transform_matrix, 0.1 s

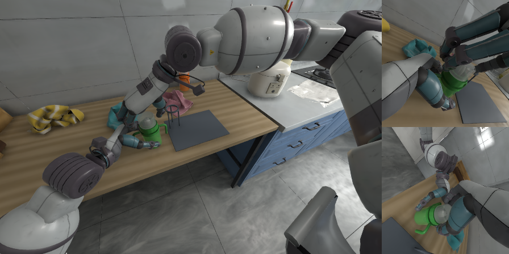R 620 -91 141, 40 1 -91, -4 100 0, 75, tips 21 10 153, 30 106 155, 6 106 155. L 630 -89 49, 0 -88 -48, -100 0 0, 86, tips 21 -4 153, 30 -111 155, 6 -111 155. Base. Camera 249 -43 429, 61 -38 -69, -53 -85 0
right matrix: -0.914 -0.037 0.405 0.620 -0.034 0.999 0.014 -0.091 -0.405 -0.001 -0.914 0.141; gripper: 0.075; thumb: 0.021 0.010 0.153; index: 0.030 0.106 0.155; middle: 0.006 0.106 0.155
left matrix: -0.001 -1.000 0.005 0.630 -0.484 -0.004 -0.875 -0.089 0.875 -0.003 -0.484 0.049; gripper: 0.086; thumb: 0.021 -0.004 0.153; index: 0.030 -0.111 0.155; middle: 0.006 -0.111 0.155
base: 0.000 0.000 0.000

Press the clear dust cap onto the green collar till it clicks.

right matrix: -0.914 -0.037 0.405 0.620 -0.034 0.999 0.014 -0.091 -0.405 -0.001 -0.914 0.142; thumb: 0.021 0.011 0.153
left matrix: -0.001 -1.000 0.005 0.630 -0.484 -0.004 -0.875 -0.088 0.875 -0.003 -0.484 0.049; gripper: 0.088; thumb: 0.022 -0.004 0.153; index: 0.030 -0.113 0.155; middle: 0.006 -0.113 0.155
